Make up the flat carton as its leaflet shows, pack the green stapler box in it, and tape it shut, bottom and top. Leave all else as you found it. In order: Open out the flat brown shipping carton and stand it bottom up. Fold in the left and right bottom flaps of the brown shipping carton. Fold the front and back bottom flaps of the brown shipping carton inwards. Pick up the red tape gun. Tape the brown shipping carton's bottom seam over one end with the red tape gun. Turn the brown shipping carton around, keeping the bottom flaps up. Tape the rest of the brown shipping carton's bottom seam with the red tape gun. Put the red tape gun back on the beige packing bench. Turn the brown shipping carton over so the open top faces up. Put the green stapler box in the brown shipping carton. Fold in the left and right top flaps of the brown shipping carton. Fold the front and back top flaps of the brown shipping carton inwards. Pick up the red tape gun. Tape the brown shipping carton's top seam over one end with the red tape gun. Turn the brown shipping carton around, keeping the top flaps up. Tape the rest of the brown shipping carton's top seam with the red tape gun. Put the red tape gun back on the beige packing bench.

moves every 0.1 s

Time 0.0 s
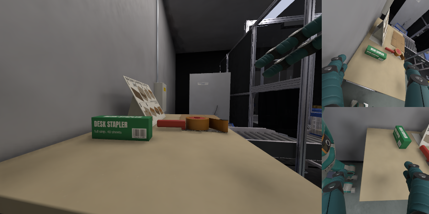C504 R543488286427564522518488598126t500425646i512574647m488574647e629504243 L431445302521561577592460507126t500575645i512426647m488426647e491415274 E511503

hold
R500498500e502495497 L500498500
R500493500e506484493 L500493499e499495503
R500486500501500500500e508474489 L500486499e498490503
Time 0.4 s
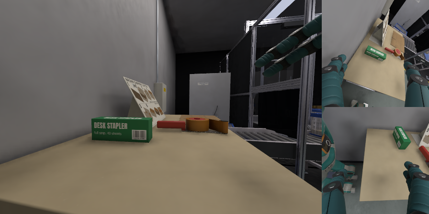C504 R543488285427565522518488598126t500425646i512574647m488574647e630503242 L431445301521561577592460507126t500575645i512426647m488426647e491416275 E511503

R500480499e507467489 L500480499501500500500e499484500
R500474499e506463491 L500474499e499479496
R500471500e504463493 L500471499e499478495
R500474500501500500500e503467493 L500474499e499478496
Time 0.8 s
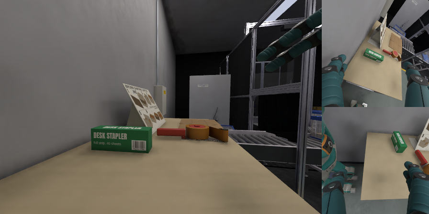C504 R543485284427564522518487597126t500425646i512574647m488574647e632497237 L430442300521560577592460506126t500575645i512426647m488426647e490417272 E511503

R500477500e501471492 L500478499501500500500e500479497
R501477500e501471492 L500477499e500478496
R501476499e500471492 L500476499e500478496
R500476499e500470491 L499476498e499479495
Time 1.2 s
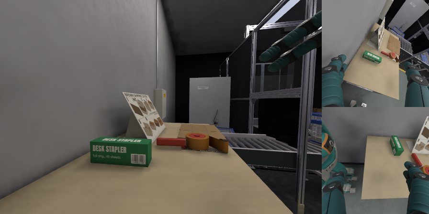C504 R543486282427564523518486597126t500425646i512574647m488574647e632495232 L430444298521559578591460506126t500575645i512426647m488426647e490419269 E511503

R500478500501500499500e499472492 L499478499e499480495
R500480500e498474491 L500480499e500482495
R500479499e497473490 L500479499e501482494
R500478499e497472489 L500478500e501484493
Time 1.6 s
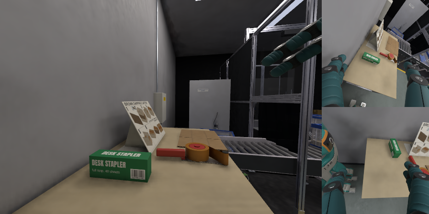C504 R542489280427565523518485597126t500425646i512574647m488574647e631496227 L429446296521559578591460506126t500575645i512426647m488426647e490423265 E511503

R500481500e496474489 L500480501e501488493
R500487501499500500500e495479489 L501486503e501493494
R501494502498501501500e494485489 L501493504499500500500e502498494
R501501503498501501500e496493493 L501500505498500500500
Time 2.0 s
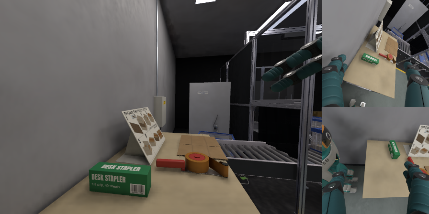C504 R542496280427564522518487597126t500425646i512574647m488574647e629498222 L429453296521560577591460506126t500575645i512426647m488426647e490431262 E511503

L501503504
hold
L500497499
R500497499
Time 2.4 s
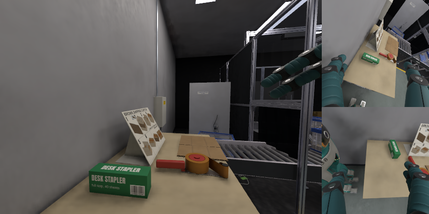C504 R542497281426564522518488598126t500425646i512574647m488574647e628498221 L430454297521561576592460506126t500575645i512426647m488426647e490432262 E511503

E499501
E490515
E473539
E459561
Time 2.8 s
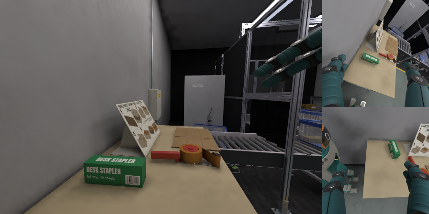C509 R539495283425564517513488598126t500425646i512574647m488574647e628496228 L426452292516561578591460512126t500575645i512426647m488426647e488430261 E508508

E456566
E467549
hold
hold
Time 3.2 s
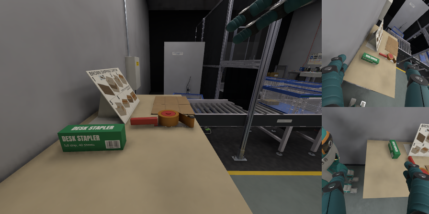C520 R531490288424564507499488599126t500425646i512574647m488574647e627491246 L417447281505561579588460524126t500575645i512426647m488426647e484425259 E500520

hold
hold
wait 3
B500498500
B500495501
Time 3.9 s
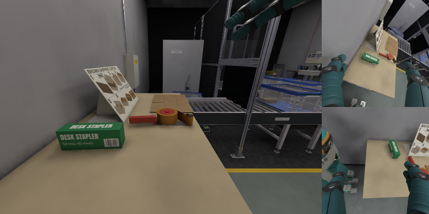C521 R530489288424564507498488599126t500425646i512574647m488574647e627491247 L417447281505561579588460525126t500575645i512426647m488426647e483425259 E500520

B500491503
B500488504
B500484505
B500480506
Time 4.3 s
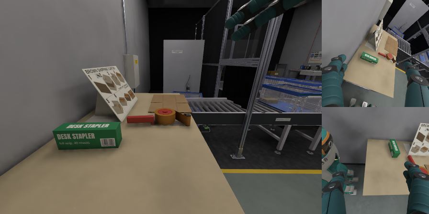C521 R530489288424564507498488599126t500425646i512574647m488574647e626491246 L417447281505561579588460525126t500575645i512426647m488426647e483425259 E500520

B500477507
B500474507
B500472508
B500469509
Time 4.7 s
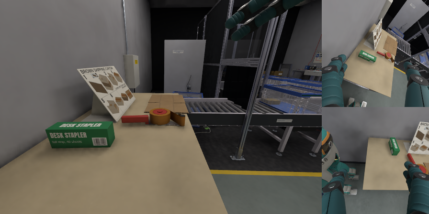C521 R530489288424564507498488599126t500425646i512574647m488574647e625491246 L417446281505561579588460525126t500575645i512426647m488426647e482425259 E500520

B500467510
B500465511
B500463511
B500462511
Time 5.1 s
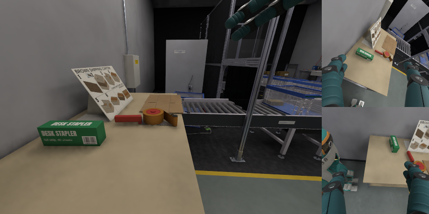C521 R530489288424564507498488599126t500425646i512574647m488574647e625491246 L417446281505561579588460525126t500575645i512426647m488426647e482425259 E500520

B500461511
B500461512
B500461512
B500461512
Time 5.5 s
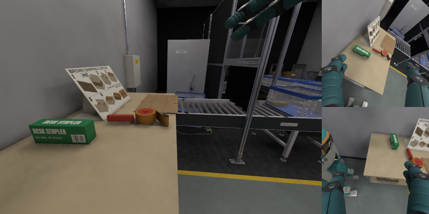C521 R530489288424564507498488599126t500425646i512574647m488574647e625491246 L417446281505561579588460525126t500575645i512426647m488426647e482425259 E500520

B500461511
B500463511
B500464510
B500466510
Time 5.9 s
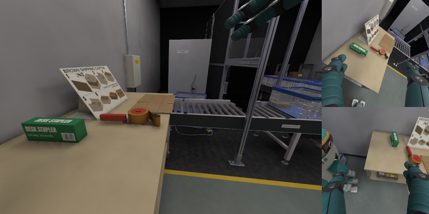C521 R530489288424564507498488599126t500425646i512574647m488574647e625491246 L417446281505561579588460525126t500575645i512426647m488426647e482425259 E500520

B500468510
B499471509
B499473508
B500476507
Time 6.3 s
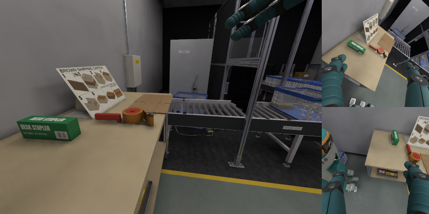C521 R530489288424564507498488599126t500425646i512574647m488574647e625491246 L417446281505561579588460525126t500575645i512426647m488426647e482425259 E500520

B500479506
B500482505
B500486504
B500490503
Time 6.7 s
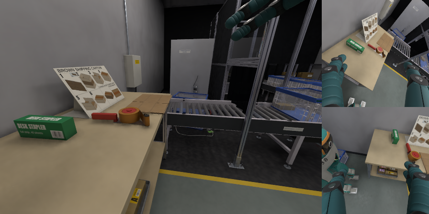C521 R530489288423564507498488599126t500425646i512574647m488574647e626491246 L417446281505561579588460525126t500575645i512426647m488426647e483425259 E500520

B500494502
B500497501
B500498501
B500497504
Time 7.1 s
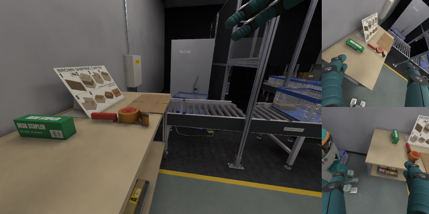C521 R530489288424564507498488599126t500425646i512574647m488574647e627491246 L417446281505561579588460525126t500575645i512426647m488426647e484425259 E500520

B501494507
B502491509
B502488512
B502486515
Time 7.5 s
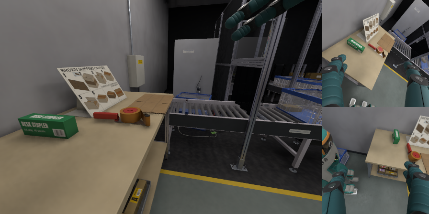C521 R530489288424564507498488599126t500425646i512574647m488574647e626491246 L417446281505561579588460525126t500575645i512426647m488426647e483425259 E500520

B502484518
B503481520
B503479522
B504477525
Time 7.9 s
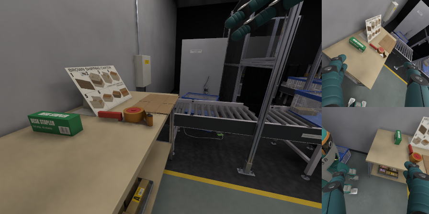C521 R530489288424564507498488599126t500425646i512574647m488574647e626491245 L417446281505561579588460525126t500575645i512426647m488426647e483425259 E500520

B504475527
B504473529
B505471531
B505469534
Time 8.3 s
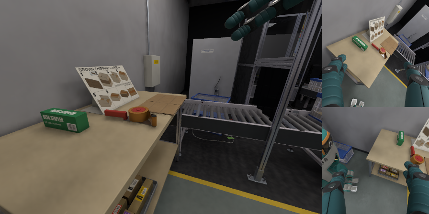C520 R530489288424564507498488599126t500425646i512574647m488574647e626491245 L417446281505561579588460525126t500575645i512426647m488426647e483425259 E500520

B505468536
B506466537
B506465538
B506463539
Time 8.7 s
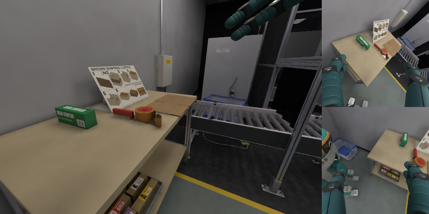C521 R530489288424564507498488599126t500425646i512574647m488574647e625491245 L417446281505561579588460525126t500575645i512426647m488426647e482425259 E500520

B507462541
B507462542
B507461542
B507460543
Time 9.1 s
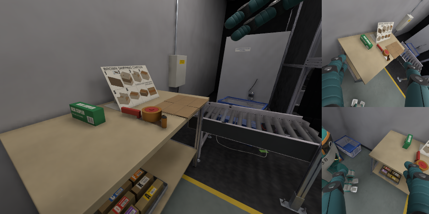C521 R530489288424564507498488599126t500425646i512574647m488574647e625491244 L417446281505561579588460525126t500575645i512426647m488426647e482425259 E500520

B507460544
B507460544
B507460544
B507460544
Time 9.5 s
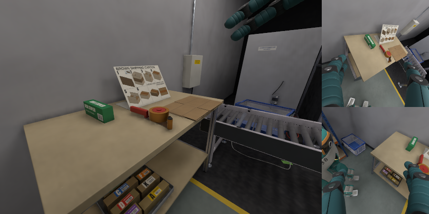C521 R530489288424564507498488599126t500425646i512574647m488574647e625491244 L417446281505561579588460525126t500575645i512426647m488426647e482425259 E500520

B507460543
B507460543
B507461542
B507462541
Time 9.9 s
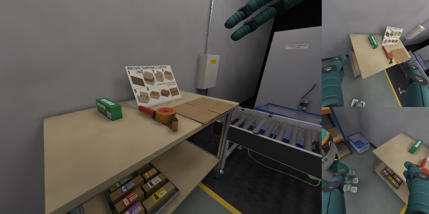C521 R530489288424564507498488599126t500425646i512574647m488574647e625491244 L417446281505561579588460525126t500575645i512426647m488426647e482425259 E500520

B506463540
B506464540
B506465538
B506466536
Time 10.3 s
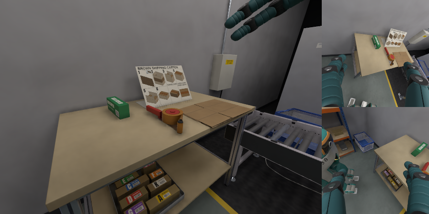C521 R530489288424564507498488599126t500425646i512574647m488574647e625491245 L417446281505561579588460525126t500575645i512426647m488426647e482425259 E500520

B505468535
B505470533
B505472531
B505473529
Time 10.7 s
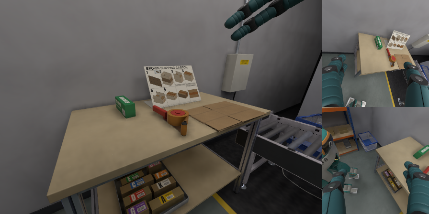C521 R530489288424564507498488599126t500425646i512574647m488574647e626491245 L417446281505561579588460525126t500575645i512426647m488426647e483425259 E500520

B504475527
B503477524
B503480522
B503482519
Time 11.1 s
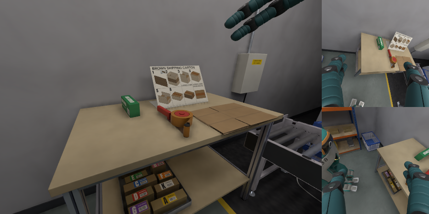C520 R530489288424564507498488599126t500425646i512574647m488574647e626491246 L417446281505561579588460525126t500575645i512426647m488426647e483425259 E500520

B502485517
B502487514
B502490511
B501492508
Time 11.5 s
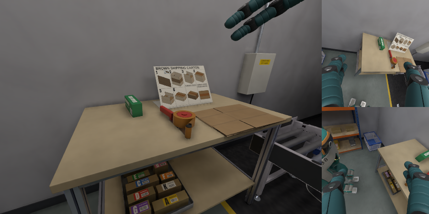C521 R530489288424564507498488599126t500425646i512574647m488574647e626491246 L417446281505561579588460525126t500575645i512426647m488426647e483425259 E500520

B500495506
B500497503
hold
hold
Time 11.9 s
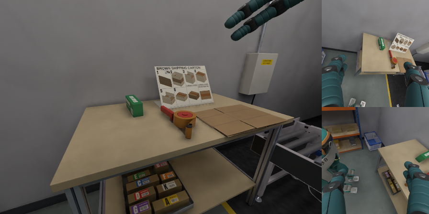C521 R530489288424564507498488599126t500425646i512574647m488574647e627491247 L417446281505561579588460525126t500575645i512426647m488426647e483425259 E500520

hold
Rt500498499i500503499m500503499
Rt500490494i500510495m500510495
Rt500481487i500520488m500520488
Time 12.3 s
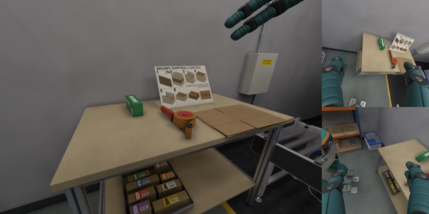C521 R530489288424564507498488599126t500420643i512579645m488579645e627491247 L417446281505561579588460525126t500575645i512426647m488426647e483425259 E500520

Rt500477483i500525484m500525484
Rt500481485i500521486m500521486
Ri500512491m500512491
hold
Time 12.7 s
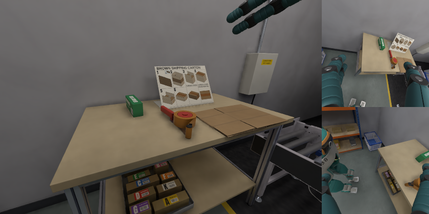C521 R530489288424564507498488599126t500399627i512601630m488601630e627491247 L417446281505561579588460525126t500575645i512426647m488426647e483425259 E500520

hold
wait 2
R500500502501501500500
R499500505502502500500
R498501507502503500500
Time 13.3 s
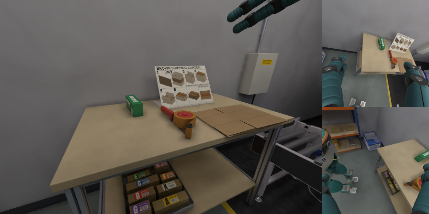C521 R530489289424564509500486599126t500398626i512602629m488602629e627490247 L417446281505561579588460525126t500575645i512426647m488426647e483425259 E500520

R497501510503503501500
R497500513505504501500
R497500517506506501500
R496499519508507501500
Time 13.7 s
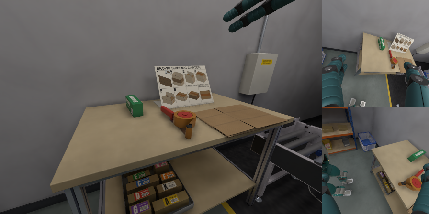C521 R529489295424562518506480598126t500398626i512602629m488602629e626491247 L417446281505561579588460525126t500575645i512426647m488426647e483425259 E500520

R496498521509507502500
R495496522510508502500e499499502
R495495524511508502500e499498502
R495493525513508503500e499499502
